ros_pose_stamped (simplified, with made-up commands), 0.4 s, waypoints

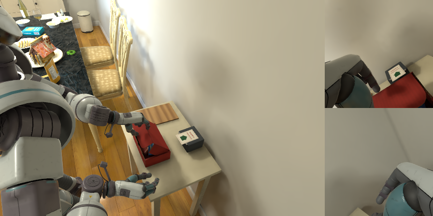R 309 -357 173, 90 3 -44, 12 -98 17, 10, tips 22 36 153, 23 80 155, 9 54 93. L 443 -120 192, 34 -11 -93, -88 30 -36, 27, tips 21 -25 153, 22 -90 155, 9 -55 93. Camera 33 -686 1015, 51 52 -69, 73 -68 3
right_pose: {position: {x: 0.3092, y: -0.3571, z: 0.1734}, orientation: {x: 0.845, y: 0.095, z: 0.525, w: 0.041}}
right_gripper: {position: 0.0103}
right_thumb: {thumb_x: 0.0219, thumb_y: 0.0362, thumb_z: 0.1531}
right_index: {index_x: 0.0233, index_y: 0.0796, index_z: 0.1549}
right_middle: {middle_x: 0.0087, middle_y: 0.0540, middle_z: 0.0933}
left_pose: {position: {x: 0.4428, y: -0.1203, z: 0.1922}, orientation: {x: -0.572, y: 0.800, z: -0.145, w: 0.108}}
left_gripper: {position: 0.0269}
left_thumb: {thumb_x: 0.0209, thumb_y: -0.0252, thumb_z: 0.1533}
left_index: {index_x: 0.0221, index_y: -0.0902, index_z: 0.1551}
left_middle: {middle_x: 0.0088, middle_y: -0.0549, middle_z: 0.0930}

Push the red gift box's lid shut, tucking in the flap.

right_pose: {position: {x: 0.3092, y: -0.3572, z: 0.1734}, orientation: {x: 0.845, y: 0.095, z: 0.525, w: 0.041}}
right_gripper: {position: 0.0106}
right_thumb: {thumb_x: 0.0218, thumb_y: 0.0363, thumb_z: 0.1531}
right_index: {index_x: 0.0230, index_y: 0.0787, index_z: 0.1550}
left_pose: {position: {x: 0.4580, y: -0.1251, z: 0.1639}, orientation: {x: -0.570, y: 0.804, z: -0.136, w: 0.098}}
left_gripper: {position: 0.0260}
left_thumb: {thumb_x: 0.0220, thumb_y: -0.0261, thumb_z: 0.1533}
left_index: {index_x: 0.0220, index_y: -0.0900, index_z: 0.1551}
left_middle: {middle_x: 0.0087, middle_y: -0.0548, middle_z: 0.0931}
